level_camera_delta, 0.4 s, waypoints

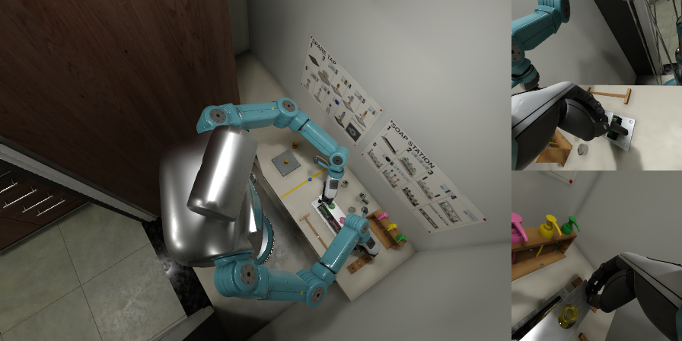R 430 1183 92, 0 100 0, 73 0 -68, 15, tips 12 32 124, 25 63 126, 6 63 125. L 289 1183 314, 0 100 0, 6 0 100, 16, tips 18 -32 124, 24 -63 126, 6 -62 125. Base. Camera 2169, -2 94 34, 100 2 0

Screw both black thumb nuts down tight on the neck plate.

R500500501500536500485t508520493i497488496m499491496 L499499500500536500486t497481493i498512496m500509497 B500500500
